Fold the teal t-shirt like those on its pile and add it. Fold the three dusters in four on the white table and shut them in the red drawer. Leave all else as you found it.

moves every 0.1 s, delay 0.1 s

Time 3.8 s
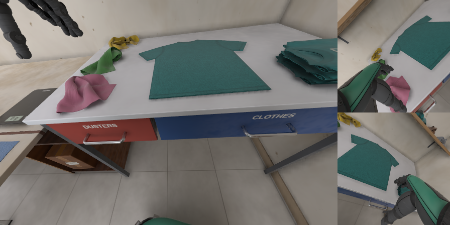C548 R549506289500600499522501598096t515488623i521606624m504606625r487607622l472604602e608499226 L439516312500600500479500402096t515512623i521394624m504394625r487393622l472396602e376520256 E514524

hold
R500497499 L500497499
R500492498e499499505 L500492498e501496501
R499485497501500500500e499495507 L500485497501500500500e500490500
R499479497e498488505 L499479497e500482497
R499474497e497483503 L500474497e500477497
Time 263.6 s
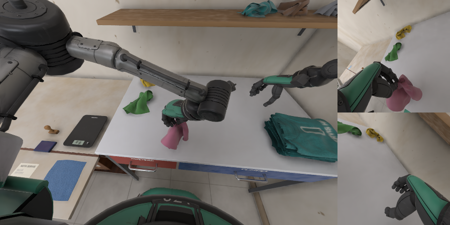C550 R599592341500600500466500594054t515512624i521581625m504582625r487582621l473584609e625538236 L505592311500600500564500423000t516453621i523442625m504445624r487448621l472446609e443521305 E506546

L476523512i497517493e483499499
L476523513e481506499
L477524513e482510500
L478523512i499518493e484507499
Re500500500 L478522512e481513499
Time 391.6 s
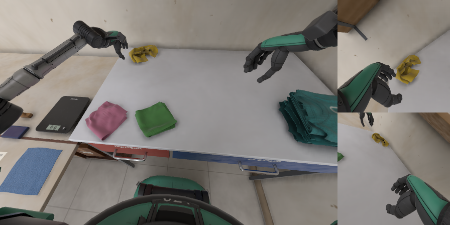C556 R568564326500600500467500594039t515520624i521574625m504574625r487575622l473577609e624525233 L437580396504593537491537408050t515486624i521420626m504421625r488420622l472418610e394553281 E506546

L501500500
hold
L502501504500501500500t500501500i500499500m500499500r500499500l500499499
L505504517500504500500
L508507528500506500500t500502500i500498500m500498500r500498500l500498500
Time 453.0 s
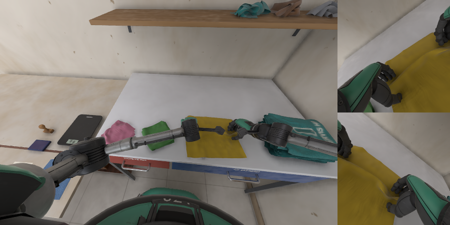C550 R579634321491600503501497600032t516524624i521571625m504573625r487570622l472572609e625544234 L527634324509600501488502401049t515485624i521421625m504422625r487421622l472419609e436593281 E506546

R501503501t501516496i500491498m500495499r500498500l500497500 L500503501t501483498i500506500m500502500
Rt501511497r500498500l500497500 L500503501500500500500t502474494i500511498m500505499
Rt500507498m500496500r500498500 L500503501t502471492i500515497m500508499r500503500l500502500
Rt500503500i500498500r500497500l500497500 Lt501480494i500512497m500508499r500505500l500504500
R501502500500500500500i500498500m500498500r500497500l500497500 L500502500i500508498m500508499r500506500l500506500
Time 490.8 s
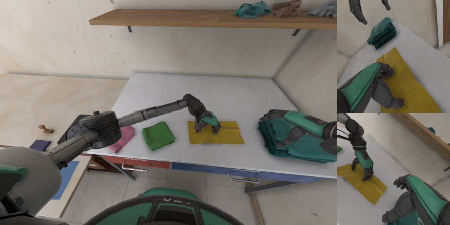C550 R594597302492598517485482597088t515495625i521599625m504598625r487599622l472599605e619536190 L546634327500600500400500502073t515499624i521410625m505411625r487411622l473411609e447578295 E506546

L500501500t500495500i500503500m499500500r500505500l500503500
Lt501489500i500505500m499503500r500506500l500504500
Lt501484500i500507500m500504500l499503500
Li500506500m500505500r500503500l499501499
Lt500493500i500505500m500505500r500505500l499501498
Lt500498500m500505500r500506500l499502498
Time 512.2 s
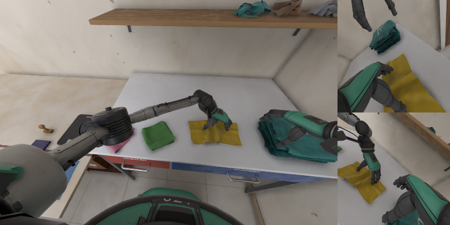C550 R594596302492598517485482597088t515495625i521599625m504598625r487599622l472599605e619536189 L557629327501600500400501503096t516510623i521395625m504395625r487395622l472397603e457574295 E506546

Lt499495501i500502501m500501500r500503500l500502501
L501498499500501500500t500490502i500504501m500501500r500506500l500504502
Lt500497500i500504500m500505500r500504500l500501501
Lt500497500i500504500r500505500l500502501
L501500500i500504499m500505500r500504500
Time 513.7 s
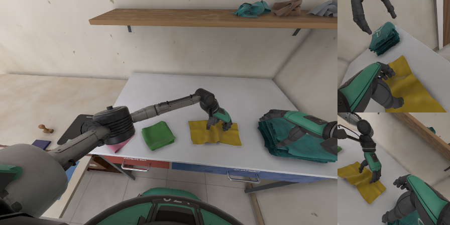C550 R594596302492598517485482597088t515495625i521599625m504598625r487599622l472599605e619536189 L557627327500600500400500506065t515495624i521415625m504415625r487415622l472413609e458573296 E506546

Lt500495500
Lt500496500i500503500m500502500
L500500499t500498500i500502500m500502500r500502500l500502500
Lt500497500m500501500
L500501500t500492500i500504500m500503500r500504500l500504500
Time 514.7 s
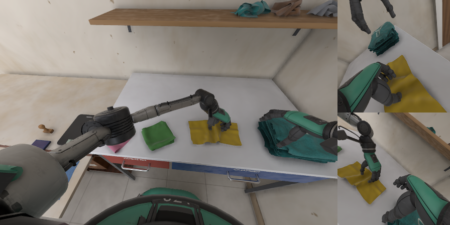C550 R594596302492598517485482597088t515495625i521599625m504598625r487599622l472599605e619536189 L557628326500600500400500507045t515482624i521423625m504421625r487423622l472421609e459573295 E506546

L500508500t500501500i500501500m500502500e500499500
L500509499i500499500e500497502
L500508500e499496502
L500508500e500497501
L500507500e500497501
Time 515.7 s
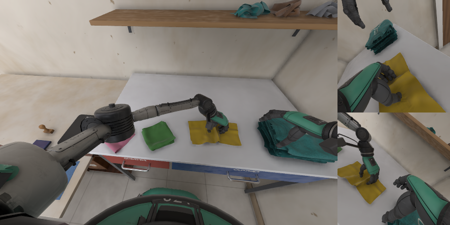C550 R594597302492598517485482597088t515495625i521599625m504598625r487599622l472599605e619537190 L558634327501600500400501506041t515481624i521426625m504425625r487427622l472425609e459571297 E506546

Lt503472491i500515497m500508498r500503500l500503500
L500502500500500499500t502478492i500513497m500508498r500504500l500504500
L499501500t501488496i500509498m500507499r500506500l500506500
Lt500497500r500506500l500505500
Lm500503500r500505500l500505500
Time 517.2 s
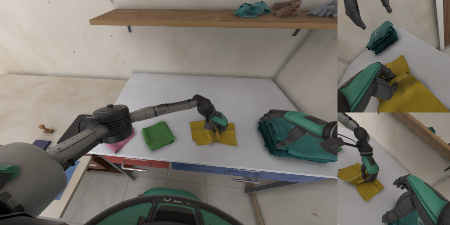C550 R594597302492598517485482597088t515495625i521599625m504598625r487599622l472599605e619537189 L557634326504600500400504507000t516455620i520440625m504441624r487443622l473441609e458572296 E506546

L500500500t502483492l500502500
Lt502482491i499516494m501508497r500502500
hold
hold
Li500517494
Ll500501500
Lr500501500
Lt502481491m500508497
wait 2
Lt502480490i499518493r500501500l500501500
L500500500500500502500t501486494i499514495m500507497
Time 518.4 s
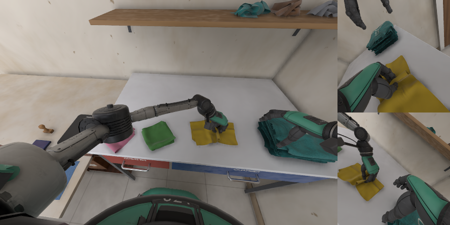C550 R594597302492598517485482597088t515495625i521599625m504598625r487599622l472599605e619537189 L558634326504600500400504507000t517455621i521440625m504442625r487446622l473444609e458572296 E506546

L500498500500500506500t500491497i499512496m500505498
L500497501500500509500t500493497i499510496e513486504
L501497500501500510500t499500500i500506498m500502499r500497500l500497500
L501497500501500509500t499510503i500499500m500497500r500493499l500493500
L500498499500500506500t498513503i500497500m500496500r500493499
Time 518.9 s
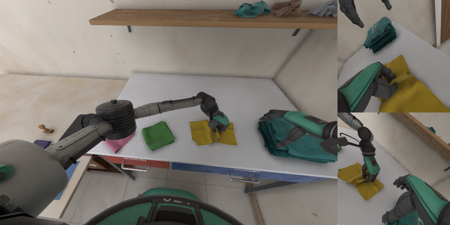C550 R594597302492598517485482597088t515495625i521599625m504598625r487599622l472599605e619537189 L557633327494600500400494506000t517456621i521441625m504442625r487446622l472445609e462568297 E506546

L498498501500500504500t499515502i500494500m500494500r500492500l500492500
L498498500t499509501m500496500r500494500l500493500
L498498500500500502500i500497500m500497500
L498499500500500503500t500503500i500497500m500497500r500496500l500496500
Lt500504500i500495500m500495500r500495500l500495500
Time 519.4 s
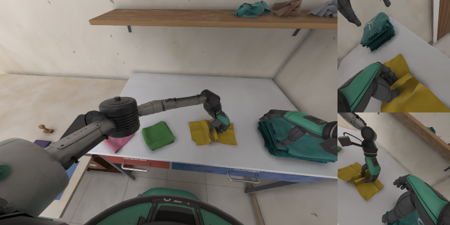C550 R594597302492598517485482597088t515495625i521599625m504598625r487599622l472599605e619537189 L556632327487599500401487506021t515471625i521436625m504436625r487435621l472433609e464566298 E506546

L499500500501500502500i500496500
L498501500500500500500
L497501500500500495500
L497502501499500490500
L497504501499500488500
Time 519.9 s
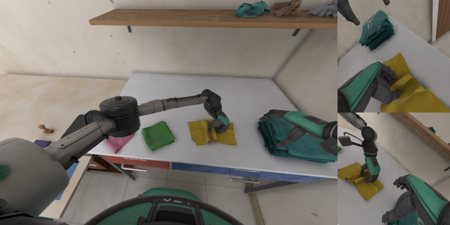C550 R594597302492598517485482597088t515495625i521599625m504598625r487599622l472599605e618537189 L556632327486599501401486506029t514475624i521431625m504431625r487431621l472428609e464566298 E506546

L497505500499500488500
L497504500499500488500
L498503500499500490500t501497500r500504500l500504500
L500503500500500493500t501492499i500502500m500501500r500505500l500505500
L501504500500500496500t502485497i500506499m500503500
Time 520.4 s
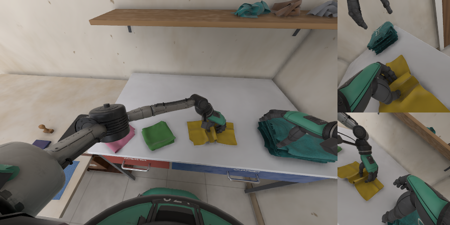C550 R594597302492598517485482597088t515495625i521599625m504598625r487599622l472599605e619537190 L555634327506600499400506507029t515475624i521431625m504431625r487431621l472429609e455572297 E506546

L502504499499500497500t502478493i499511497m500506498
L502503500499500498500t500501501i500502500m500504500r500502500l500502500
L503501500500500498500i500501501m500503501
L502501499500500498500t499508504m500502502r500504500l500504500
L501502499500500498500i500502501m500504501r500503500
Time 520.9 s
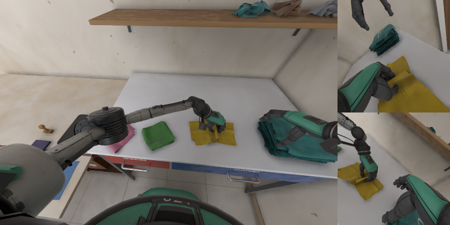C550 R594597302492598517485482597088t515495625i521599625m504598625r487599622l472599605e618537189 L556634327511599499401511507011t516462622i521437625m504436625r487436621l472434609e454574296 E506546

L501502500499500497500t500501502i500504501m500505500r500504500l500504500
L501503500499500497500t500502500i500501500m500502499r500504500l500504500
L501503500499500497500t501489496i500507497m500504498r500506500l500505500
L501503500500500497500t502478491i499512495m500507497r500505500l500505500
L501502500500500496500t503474489i499514495m501509497
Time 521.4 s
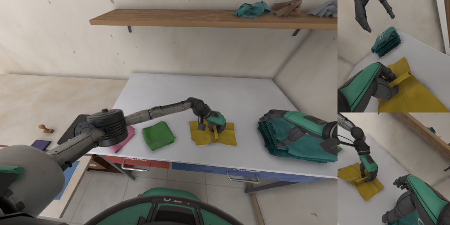C550 R594597302492598517485482597088t515495625i521599625m504598625r487599622l472599605e619537189 L557634327516599499402516507006t515461623i521441625m504441625r487443621l472441609e453576295 E506546

L500501500500500497500t503476489i499514495
L500501499500500498500
Lm500507497r500501500
L500501500499500499500t503476488i500516494m500508497r500502500l500501500
L500501500
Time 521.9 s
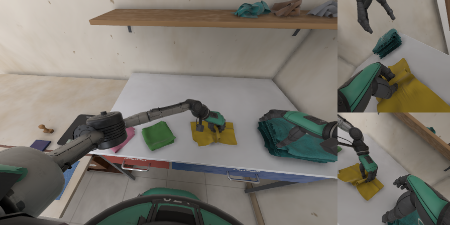C550 R594597302492598517485482597088t515495625i521599625m504598625r487599622l472599605e619537189 L558634327521598499402521507000t515457622i520441625m505443625r487445622l472444609e452577294 E506546

hold
Lt503476488
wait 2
R501500499 L500497499500500502500
R502500499 L500492499501500504500e500490507
R502499498500499500500 L501487500501500504500e501487508
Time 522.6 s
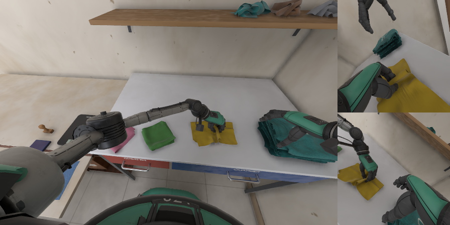C550 R594597302492598517485482597088t515495625i521599625m504598625r487599622l472599605e619537189 L558634327520598498402520506000t516457622i521441625m504443625r487446622l472445609e452577294 E506546

R502499498 L501484500500500504500i499517494l501501500
R503498497500499500500 L501481499500500504500
R504499497500499500500 L501479499500500504500i499517493m500508496
R504498496 L502476498500500503500t503475488r500502500
R504498496500499500500 L504474497500500503500
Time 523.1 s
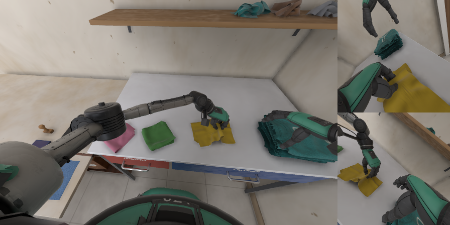C550 R596596301492598517483482597088t515495625i521599625m504598625r487599622l472599605e618537188 L558625327513599499401513506000t516457622i521442626m504443625r487447622l473446609e452571298 E506546

R504498496 L504473497500500503500
R504498496500499500500 L505473496500500504500m500509497
R505498496500498500500 L506474496
R506497496 L507474495i499518493l500501500
R507497496500498500500 L508475494t503474487m501509496e504486505
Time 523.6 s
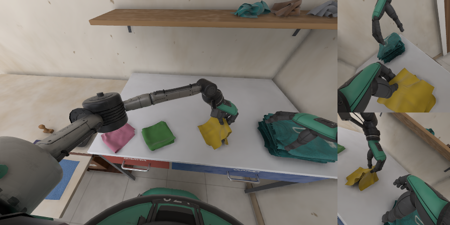C550 R598595299492598517481482596088t515495625i521599625m504598625r487599622l472599605e617536186 L560612325509600499401509506000t515457623i521441626m503444625r487448622l473446609e454565301 E506546

R507497495 L509476493
R507496495500498500500 L511478492
R508496494 L511479493r501501500
R509496494 L511482493
R509496493500499500500 L511485493500500499500
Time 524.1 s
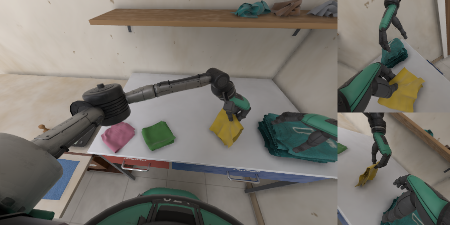C550 R602594296491598516478482596088t515495625i521599625m504598625r487599622l472599605e615537183 L565600322509600499401509506000t516457623i521441626m504444625r487448622l473447609e457559302 E506546

R509495493499498500500 L511488492i499519493e507490501
R510495493 L510491493500500498500e506486503
L507494495e504487503
R502499498 Lm501509496r500502499l500501500e502495501
hold
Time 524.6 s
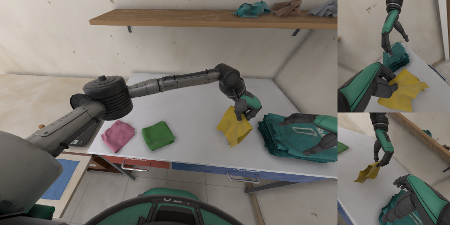C550 R605592293491598516477483596088t515495625i521599625m504598625r487599622l472599605e613538180 L570596319511599499401511506000t516457623i521442626m504444625r488448622l473447609e460553303 E506546

hold
R500500500
L500500500
hold
hold
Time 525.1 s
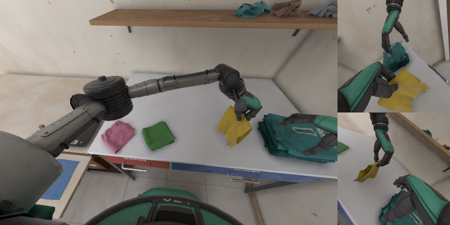C550 R606592293491598515477483596088t515495625i521599625m504598625r487599622l472599605e613538180 L570596319511599499401511506000t516457623i521442626m505444625r488449622l473448609e460554303 E506546

hold
hold
hold
hold
hold
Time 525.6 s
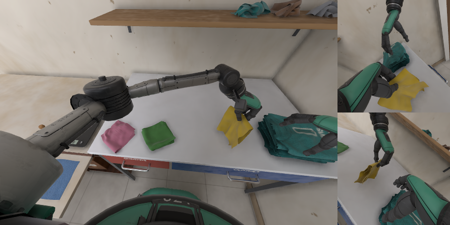C550 R606592293491598515477483596088t515495625i521599625m504598625r487599622l472599605e613538180 L570596319511599499401511506000t516457623i521442626m505444625r488449622l473448609e460554303 E506546

hold
hold
hold
hold
hold
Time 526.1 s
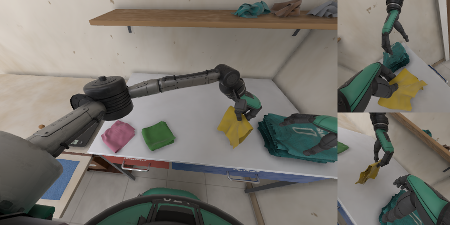C550 R606592293491598515477483596088t515495625i521599625m504598625r487599622l472599605e613538180 L570596319511599499401511506000t516457623i521442626m505444625r488449622l473448609e460554303 E506546

hold
hold
hold
hold
hold
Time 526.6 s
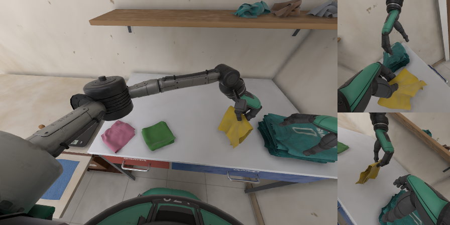C550 R606592293491598515477483596088t515495625i521599625m504598625r487599622l472599605e613538180 L570596319511599499401511506000t516457623i521442626m505444625r488449622l473448609e460554303 E506546

hold
hold
hold
hold
hold
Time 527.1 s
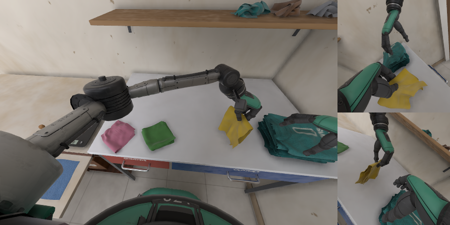C550 R606592293491598515477483596088t515495625i521599625m504598625r487599622l472599605e613538180 L570596319511599499401511506000t516457623i521442626m505444625r488449622l473448609e460554303 E506546

hold
hold
hold
hold
L495504499503500498500
L490508498507499495500
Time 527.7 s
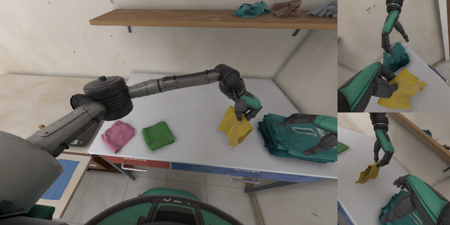C550 R606592293491598515477483596088t515495625i521599625m504598625r487599622l472599605e613538180 L570596319511599499401511506000t516457623i521442626m505444625r488449622l473448609e460554303 E506546

L485512496509499494500
L484513496509499493500
L484514496506499493500
L483516497503500492500
L483516497501500492500
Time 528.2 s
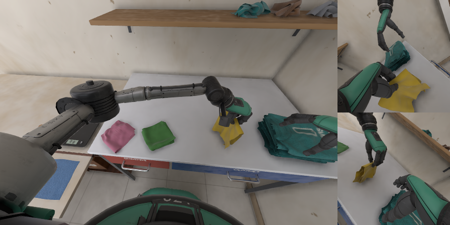C550 R606592293491598515477483596088t515495625i521599625m504598625r487599622l472599605e613538180 L564602317521597512402520507000t516457623i521441626m505444625r488449622l473448609e448558304 E506546

L482518497501500491500
L482517496501500492500i499519492
L481517497501500493500
L482516497501500494500
L483517498501500494500
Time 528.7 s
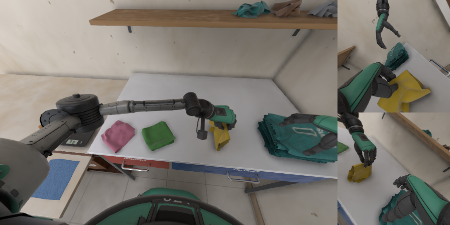C550 R606592293491598515477483596088t515495625i521599625m504598625r487599622l472599605e613538180 L556610316534593514406533508000t516457623i522442626m505444625r488449622l473448609e435567300 E506546

L483516497501500495500
L482516497500500496500
L482515497500500496500e482503494
L483515497501500497500e483502494
L484514497501500498500e485501495
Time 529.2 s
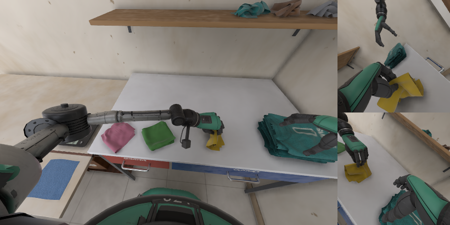C550 R606592293491598515477483596088t515495625i521599625m504598625r487599622l472599605e613538180 L547618314542590515409541508000t516457623i522442626m505444625r488449622l473448609e424571296 E506546

L484513497500500499500
L484513498
L485512497
L486511497499501500500
L487510497497501501500
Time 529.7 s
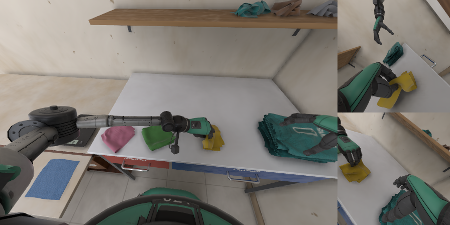C550 R606592293491598515477483596088t515495625i521599625m504598625r487599622l472599605e613538180 L539624313544589516410543508000t516457623i522442626m505444625r488449622l473448609e418571294 E506546

L487509499496502501500
L488507499e495491502
L489506499498501500500e494496499
L490505498
L491504498
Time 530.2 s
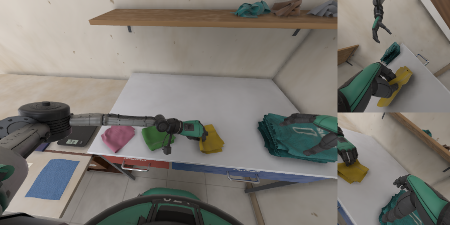C550 R606592293491598515477483596088t515495625i521599625m504598625r487599622l472599605e613538180 L533629312543589511410543508000t516457623i522442626m505444625r488449622l473448609e414567294 E506546

L492502498
L495501499
hold
L500500500
hold
hold
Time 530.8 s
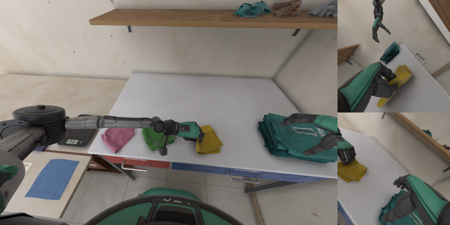C550 R606592293491598515477483596088t515495625i521599625m504598625r487599622l472599605e613538180 L530630311543589511410543508000t516457623i522442626m505444625r488449622l473448609e412568292 E506546

L500500500499500503500t502476489i498517493m500508496r500501500l500499500
L500501500498500506500t501488495i498511496m500504498r500497500l499496500
L500501501498501508500t499503500i499503498m500499499r500493500l500494500e510479515
L499501501498500509500t499507501i500501499m500498500l500494500
L498500501498500509500t499511501i500496499m500494499r500492500l500493500
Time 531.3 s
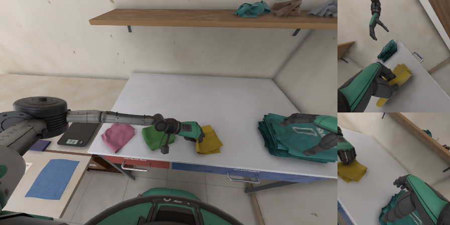C550 R606592293491598515477483596088t515495625i521599625m504598625r487599622l472599605e613538180 L529630311536593508407536508001t516459623i521442625m504443625r488445622l472443609e414563296 E506546

L498500500498500509500i500497500m500496500r500496500
L498500500498500510500t500508500i500494500m500494500r500494500l500493500
L499499500498500511500t500503500i500497500m500498500r500497500l500496500
L498498501498500511500t500505500i500494500m500495500r500494500l500494500
L498498501498501511500t500502500i500497500m500497500r500497500
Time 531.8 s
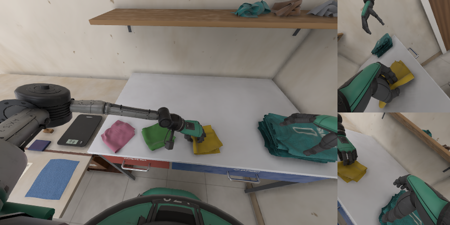C550 R606592293491598515477483596088t515495625i521599625m504598625r487599622l472599605e613538180 L528630311520598505402520506019t515470624i521437625m504437625r488437622l472434609e419557300 E506546

L497498501498501511500t500505500i500494500m500494500r500494500l500494500
L497499500498500511500t500503500i500497500m500497500r500497500l500497500
L497498500498500511500t500506500i500494500m500494500r500494500l500495500
L496498499498500511500t500503500i500497500m500497500r500497500l500497500
L494498499499500510500t500505500i500496500m500496500r500495500l500495500
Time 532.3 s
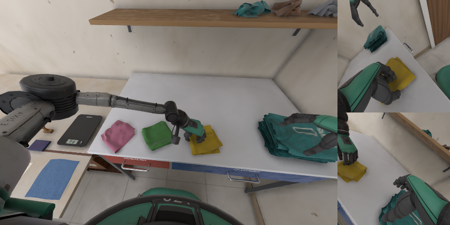C550 R606592293491598515477483596088t515495625i521599625m504598625r487599622l472599605e613538180 L526630312501600501400501506032t515476624i521429625m504429625r488429622l472427609e424552303 E506546

L492499499499500509500
L491499499499500508500t501504500i500497500m500496500r500497500l500497500
L491499499499500507500i500497500r500498500l500498500
L491499498499500505500
L491498498499500504500t500502500m500499500r500498500l500498500
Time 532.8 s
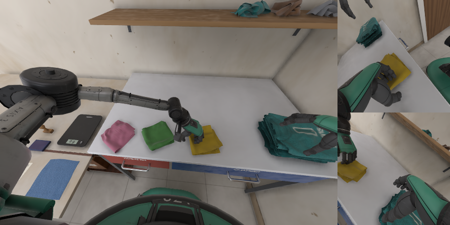C550 R606592293491598515477483596088t515495625i521599625m504598625r487599622l472599605e613538180 L522629311487599500401487506042t515481624i521425625m504425625r488424622l472423609e427549304 E506546

L491498499499500503500
L491497499i500499500m500499500
L492493499
L492489499500500499500t500501500i500499500m500499500r500499500l500499500
L493484499501500498500
